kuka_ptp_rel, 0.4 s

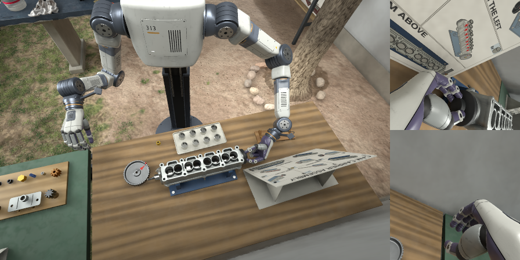R joints -9 15 23 135 41 -67 -6, 467 -301 251, 45 19 -87, 88 6 47, 26, tips 16 26 125, 21 67 126, 4 67 125, -12 68 122, -27 70 110. L joints -15 57 -10 83 139 -43 25, 450 359 95, 25 -97 0, -69 -17 71, 20, tips 14 -28 124, 24 -62 126, 5 -65 125, -11 -43 56, -22 -42 51. Torso joints 824. Base. Camera 795 109 950, -49 1 -87, 0 100 1

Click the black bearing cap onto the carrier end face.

R: PTP_REL {A1 0.05, A2 0.15, A3 0.20, A4 -0.42, A5 0.39, A6 0.16, A7 -0.18}
L: PTP_REL {A1 0.59, A2 -0.21, A3 -1.16, A4 1.68, A5 -1.17, A6 2.01, A7 1.35}
L: GRIP(5.5)
